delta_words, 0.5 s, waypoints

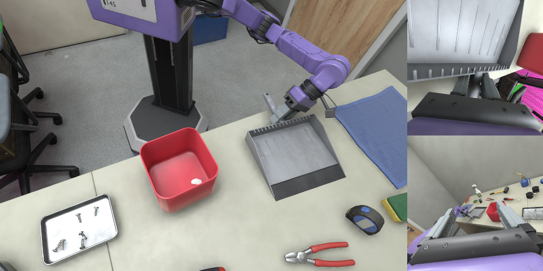R -383 198 513, 86 7 -51, -49 36 -79, 94. L 272 612 457, -54 80 -25, -74 -60 -31, 30. Camera 648, 4 84 54, 100 -5 0

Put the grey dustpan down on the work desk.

R right 1 L down 1 tipaway 0 open 14
